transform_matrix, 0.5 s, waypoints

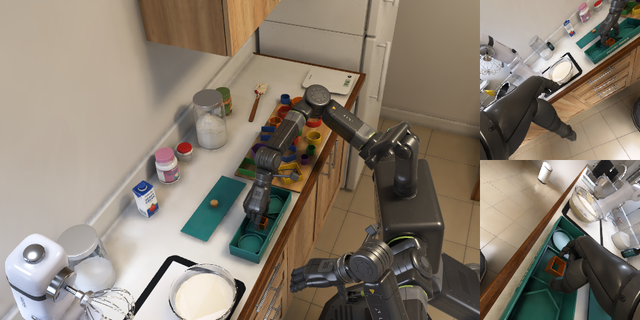R 483 -32 36, 0 0 -100, 34 94 0, 36, tips 16 11 124, 15 82 125, 6 44 72, -10 41 62, -22 40 57. L 303 374 283, 0 0 -100, -94 34 0, 96, tips 15 12 123, 21 -106 124, 4 -106 125, -13 -107 122, -28 -104 102. Base. Camera 372 1023 1331, 11 -72 -69, -99 -10 -6
right matrix: -0.939 0.345 0.003 0.483 0.345 0.939 0.002 -0.032 -0.002 0.003 -1.000 0.036; gripper: 0.036; thumb: 0.016 0.011 0.124; index: 0.015 0.082 0.125; middle: 0.006 0.044 0.072; ring: -0.010 0.041 0.062; little: -0.022 0.040 0.057
left matrix: -0.341 -0.940 0.000 0.303 -0.940 0.341 0.000 0.374 0.000 0.000 -1.000 0.283; gripper: 0.096; thumb: 0.015 0.012 0.123; index: 0.021 -0.106 0.124; middle: 0.004 -0.106 0.125; ring: -0.013 -0.107 0.122; little: -0.028 -0.104 0.102
base: 0.000 0.000 0.000

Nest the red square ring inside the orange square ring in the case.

right matrix: -0.926 0.376 0.002 0.482 0.376 0.926 0.001 -0.040 -0.002 0.002 -1.000 0.085; middle: 0.006 0.044 0.073; ring: -0.010 0.041 0.065; little: -0.022 0.040 0.060
